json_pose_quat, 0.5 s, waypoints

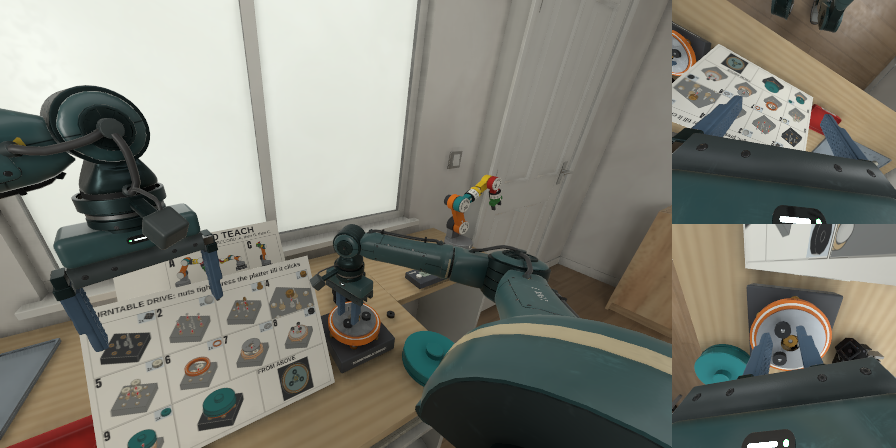R 430 -407 114, 0 0 -100, 100 6 0, 35. L 412 -65 356, 0 0 -100, 0 100 0, 110. Base. Camera 97 -62 574, 68 -62 -40, -67 -74 0
{"right": {"position": [0.430, -0.407, 0.114], "rotation": [0.002, -0.687, -0.727, -0.001], "gripper": 0.035}, "left": {"position": [0.412, -0.065, 0.356], "rotation": [0.000, -0.001, 1.000, 0.000], "gripper": 0.110}, "base": [0.000, 0.000, 0.000]}

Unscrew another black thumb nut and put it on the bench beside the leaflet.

{"right": {"position": [0.428, -0.407, 0.091], "rotation": [0.001, -0.686, -0.728, -0.001], "gripper": 0.020}}
